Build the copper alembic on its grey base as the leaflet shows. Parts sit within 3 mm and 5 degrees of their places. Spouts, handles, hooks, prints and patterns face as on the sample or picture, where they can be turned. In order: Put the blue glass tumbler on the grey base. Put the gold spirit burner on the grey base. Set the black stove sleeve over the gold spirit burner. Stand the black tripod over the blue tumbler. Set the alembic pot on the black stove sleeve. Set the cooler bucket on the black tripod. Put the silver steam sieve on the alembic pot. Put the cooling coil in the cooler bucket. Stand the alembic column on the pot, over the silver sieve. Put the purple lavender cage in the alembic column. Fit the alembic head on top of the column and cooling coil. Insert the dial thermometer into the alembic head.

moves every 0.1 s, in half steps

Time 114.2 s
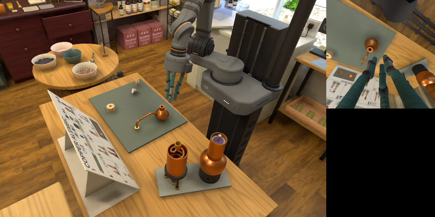C542 R510660448488597480596517524023e547552500

R466544561497504503500e499510502
R476536535
R485524514
R493510506501500502500
hold
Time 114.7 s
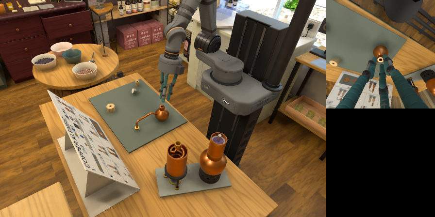C542 R505668457486597479596518522023e546554499

hold
hold
R499502498
hold
hold
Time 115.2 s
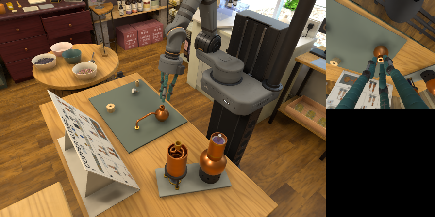C542 R505668457486597479596519522023e546554499

hold
R499502498500500500540
R499506498500500500540
R499508498500500500540
R499510498500500500540
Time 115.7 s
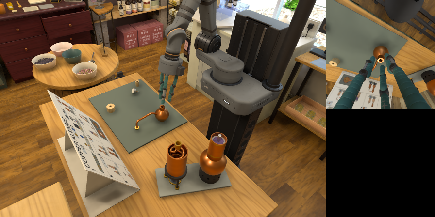C542 R505669457486597479596519522040e545554499

R497522495499500498540
R496536491499500498540
R493548487500500500533
R493556487
R491558488
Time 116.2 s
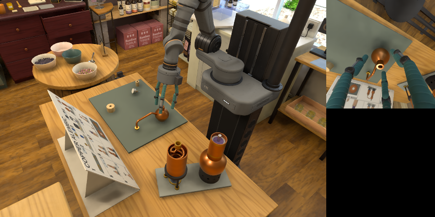C542 R503681454487597479596518522084e536558491

R491552488
R494540491
R497528495
R499514496
hold
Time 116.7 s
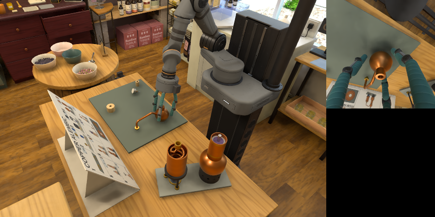C542 R502690452487597479596518522086e533566485

hold
hold
hold
R500500500500500500460
R500500500500500500460
R500500500500500500460
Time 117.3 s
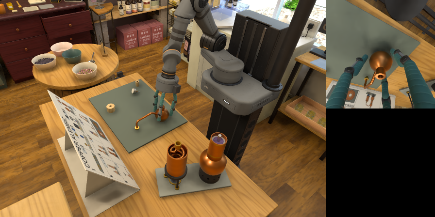C542 R502690452487597479596518522077e533566486

R500500500500500500460
R500500500500500500460
R500500500500500500490
R500500500500500500490
R500500500500500500490
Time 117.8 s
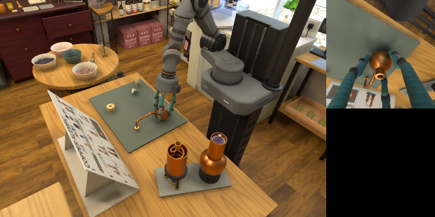C542 R502689452487597479596518522067e533566486

hold
hold
R500490500
R501472498
R507456488500502500500
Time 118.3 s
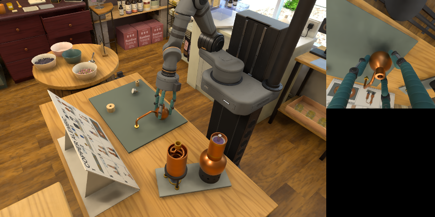C542 R502685452487597479596518522067e533563486

R517444471500504500500e519456503
R528438456502506499500e535466505
R537436443502510499500
R542434431500512500500
R546436424500512500500
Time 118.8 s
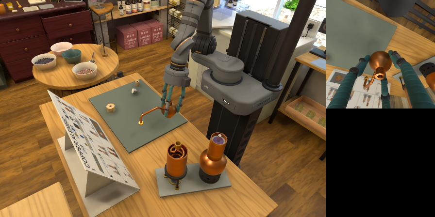C542 R511668437485597481597518515067e541555488

R546438422499512498500
R548438421498512499500
R548438421498512499500
R548436421500512500500
R546438424500510500500
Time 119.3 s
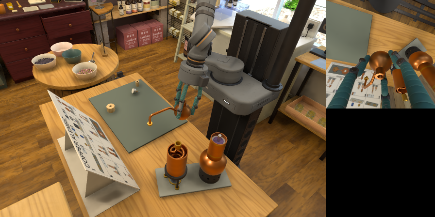C542 R524651416483597483598518503067e543554482

R546440424498510501500
R546438424498510501500
R546438424500512500500
R546438422500512500500
R546438424498510501500
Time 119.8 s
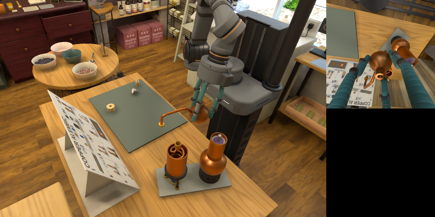C542 R536634395481597485598518492067e543555466

R546438424498510501500
R548440421498512501500
R546456422498512501500
R540500432499510502500e526526425
R530536449499508502500
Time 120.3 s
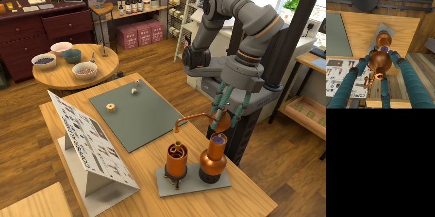C542 R548626375479597486597518482067e548559444

R516548473
R504540491
R498522501
hold
hold
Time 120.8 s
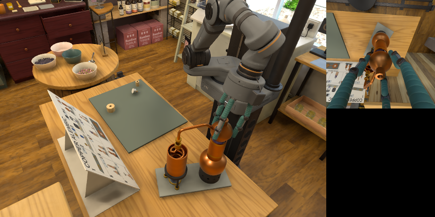C542 R549632373479597485597518481067e550562441

hold
hold
R498506501502500501500
R498510501
R500512500
R501512502
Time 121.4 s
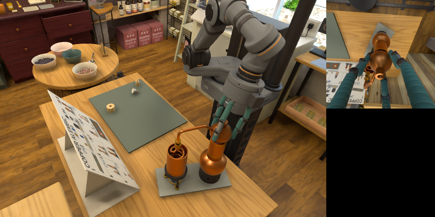C542 R549634373479597487596519481067e550563440

R501514502
R500514500
R500508500
hold
hold
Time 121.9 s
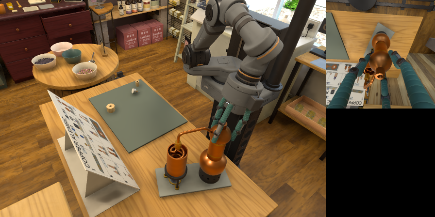C542 R549637373479597486597518481067e550563440

R500502500502500501500
hold
hold
R498504501500500500513
hold
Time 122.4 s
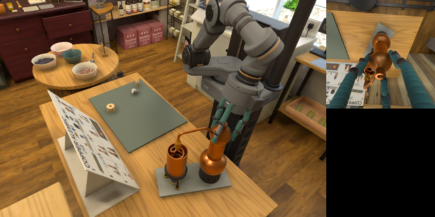C542 R549637373479597486596519481068e550563440

hold
hold
hold
hold
R502496499
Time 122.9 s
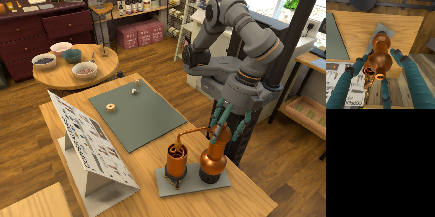C542 R549637373479597487596519481080e550563440

R505482503
R508464506
R513448509
R513436511
R511432512
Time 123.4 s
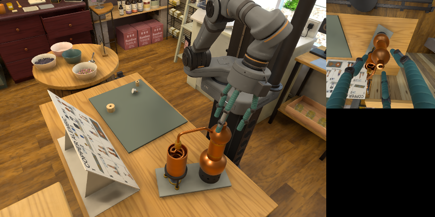C542 R552624375479597486597519481080e550560441

R507440519500506500500
R489466536499518496500
R469494554497530495500
R455512565496536493500
R453520566496536493500
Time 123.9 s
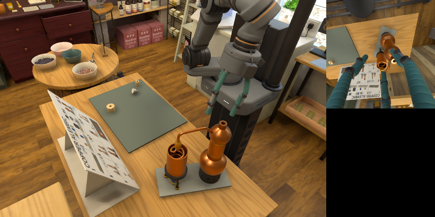C542 R545620388480597488591513460080e547557451

R455526564496536493500
R455528564496536493500
R453530564496536493500
R452530562496538493500e496498563
R452530562496538493500e499500560
